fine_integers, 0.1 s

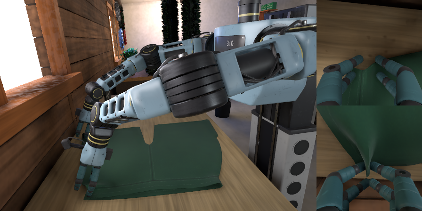R 684 -242 20, 41 1 -91, -5 100 0, 1, tips 18 -11 127, 19 7 126, -19 6 126, -19 -5 126. L 602 103 23, 41 2 -91, 5 -100 0, 21, tips 19 18 131, 19 -19 131, -19 -36 131, -19 23 131. Base. Camera 431 624 412, -12 -94 -31, -99 14 -6
68419,-24236,2004,-666,27234,70,116,1827,-1059,12711,1857,677,12628,-1857,551,12601,-1857,-527,12590,60159,10256,2290,-30587,-799,-6487,2110,1857,1831,13126,1857,-1899,13114,-1857,-3642,13091,-1857,2308,13051,0,0,0

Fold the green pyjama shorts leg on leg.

68436,-23827,1704,-673,27232,74,0,1839,245,12160,1857,-1227,11618,-1857,-1265,11594,-1857,1221,11582,60167,9906,1933,-30600,-804,-6497,829,1857,1273,13026,1857,-1192,12965,-1857,-2839,13042,-1857,1751,13006,1,7,-1
